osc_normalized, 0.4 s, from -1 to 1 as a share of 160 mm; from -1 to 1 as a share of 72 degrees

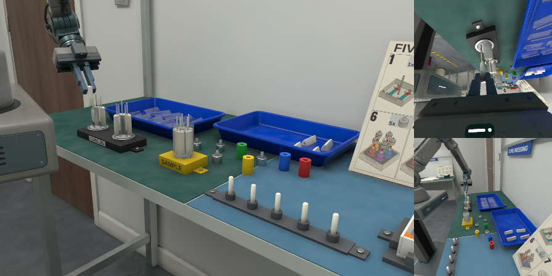R 331 259 128, 4 -72 -70, 100 5 1, 11. Base. Camera 71 -678 304, 53 79 -31, 83 -56 2

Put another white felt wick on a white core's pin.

[0.001, -0.003, -0.010, 0.000, 0.000, 0.000, 0.52, 0.000, 0.000, 0.000]
